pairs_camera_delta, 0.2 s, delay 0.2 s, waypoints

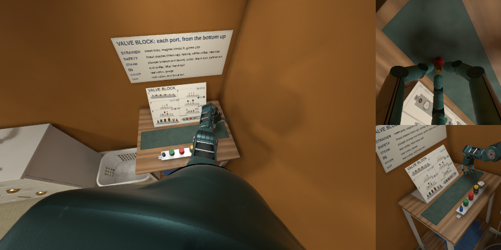R 181 1 942, 1 54 84, -84 46 -29, 21, tips 0 -19 152, 16 9 152, -16 9 153. Base. Head 20 57. Camera 844, 0 -54 -84

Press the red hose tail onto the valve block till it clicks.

position x=+1 y=+6 z=+10 rotation rx=+0.1 ry=+0.0 rz=+0.0 grip=-12 thumb thumb_x=+0 thumb_y=+7 thumb_z=+0 index index_x=-5 index_y=-3 index_z=+0 middle middle_x=+6 middle_y=-3 middle_z=-1 | base forward=+0 left=+0 turn_left=+0.0 | head pan=-0.2 tilt=+0.0
